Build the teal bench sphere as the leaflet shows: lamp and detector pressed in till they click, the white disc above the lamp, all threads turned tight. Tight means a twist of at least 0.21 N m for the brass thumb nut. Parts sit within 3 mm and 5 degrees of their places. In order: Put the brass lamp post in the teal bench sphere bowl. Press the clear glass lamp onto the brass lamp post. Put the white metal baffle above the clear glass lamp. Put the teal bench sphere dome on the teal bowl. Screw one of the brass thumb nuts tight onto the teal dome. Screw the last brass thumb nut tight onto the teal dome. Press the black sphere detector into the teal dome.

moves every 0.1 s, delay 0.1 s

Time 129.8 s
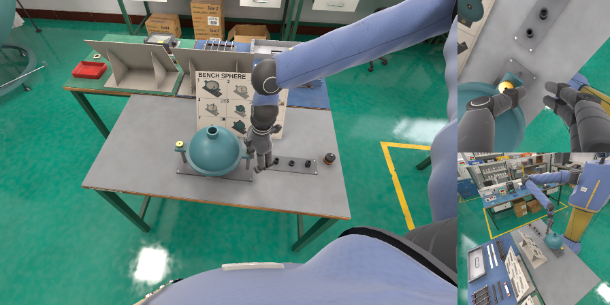C555 R523677363500600500545500411032t500475675i515530678m485529678e620542371 E487555

R484500524t500491502
R501499527t500489502
R518499521t500493501
R526498508t500499500
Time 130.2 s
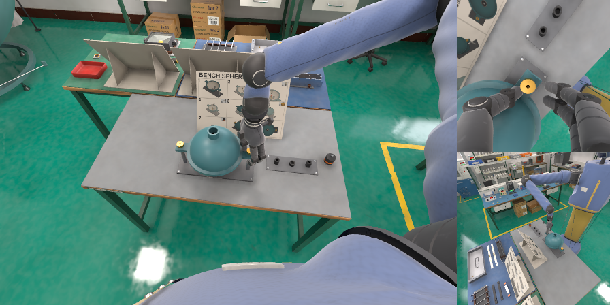C555 R520677372500600500546500411040t500466677i515530678m485529678e616542373 E487555

R525498495t500502500
R519498484t500504500e521500488
R512499477e516499491
R497499476
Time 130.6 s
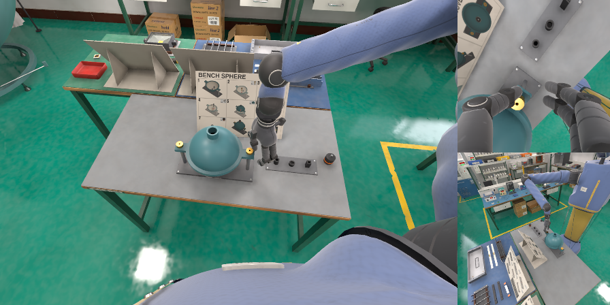C555 R530677369500600500546500411040t500467677i515530678m485529678e625541368 E487555

R483499480t500502499
R473499490
R470499501
R475499514t500494502
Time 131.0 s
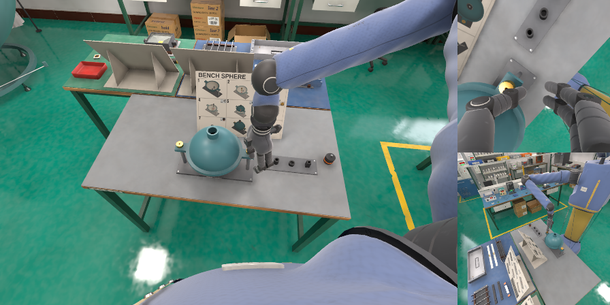C555 R523677363500600500545500411031t500475674i515530678m485529678e620542371 E487555

R483500524t500491503
R501500526t500489503e504496498
R518499521t500491502
R526498509t500497500
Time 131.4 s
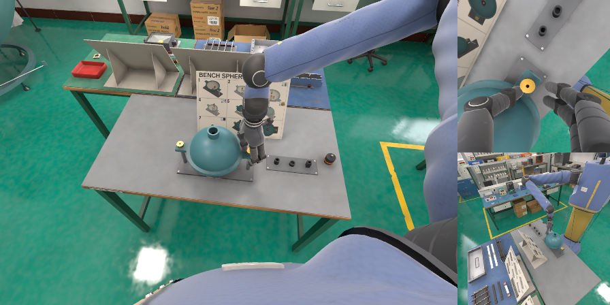C555 R520677371500600500546500411040t500467677i515530678m485529678e616541374 E487555

R525498496t500501500
R520498485t500503499
R512498477t500504499
R497499475t500504499
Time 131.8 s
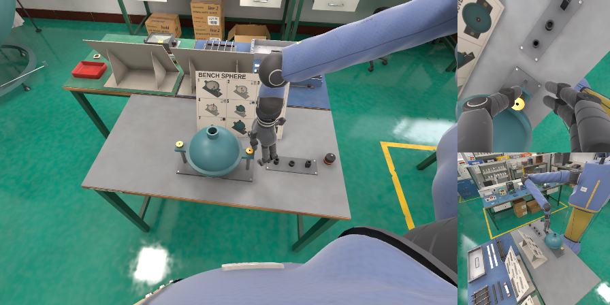C555 R530677369500600500546500411041t500466677i515530678m485529678e625541368 E487555

R483499480t500503500e484501509
R473499490
R470499501
R474500514t500494501
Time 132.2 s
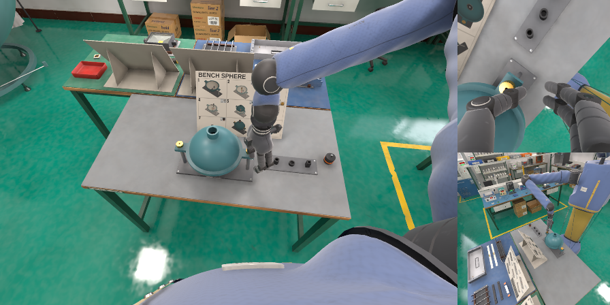C555 R523677363500600500545500411031t500475675i515530678m485529678e620541371 E487555

R484500523t500492502
R501500526t500490502
R516499522t500492502
R515498512t500496501e516497492
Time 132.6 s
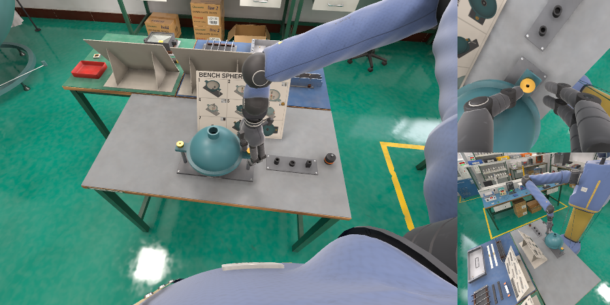C555 R520677371500600500546500411039t500467677i515530678m485529678e616542374 E487555

R505498502
Rt500502499
Rt500503499
hold
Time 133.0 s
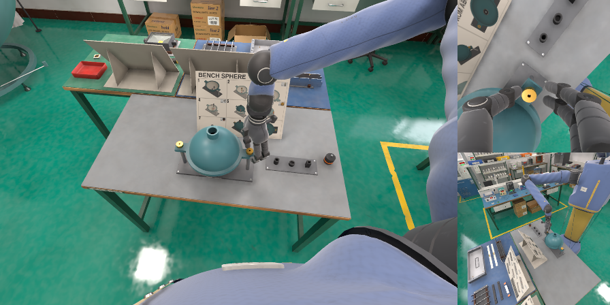C555 R522677373500600500546500411040t500466677i515530678m485529678e618541372 E487555

Rt500502500
R500499500
R500499500
hold
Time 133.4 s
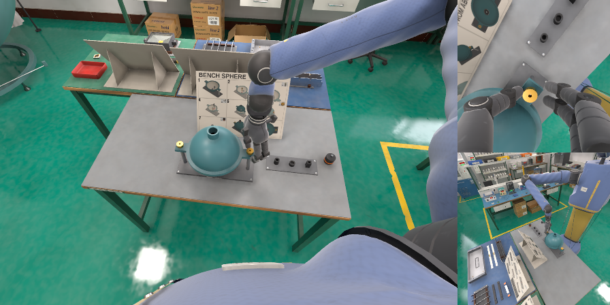C555 R522677374500600500546500411038t500469677i515530678m485529678e618541372 E487555

R499499499
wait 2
R510499496
R521499492
R522498483
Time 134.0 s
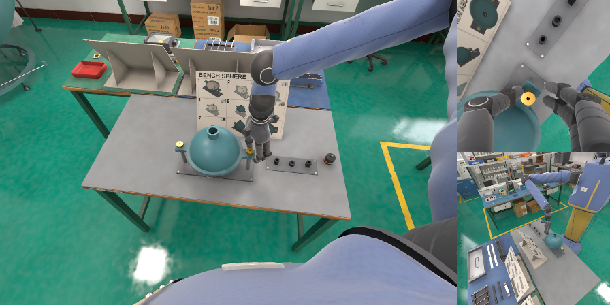C555 R526678373500600500546500411039t500468677i515530678m485529678e621541371 E487555

R514498476
R497499475e501500500
R482499479
R472499490
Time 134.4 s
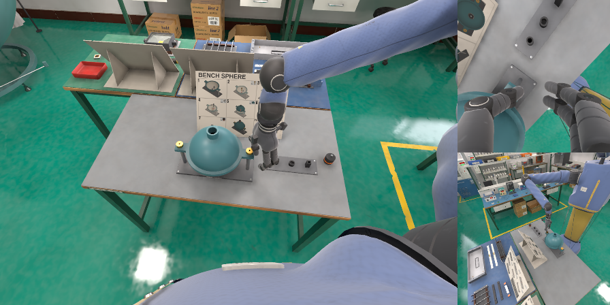C555 R528677365500600500545500411036t500471676i515530678m485529678e625542368 E487555

R470499502
R475499515t500493501
R484500524t500490502
R501500527t500488503
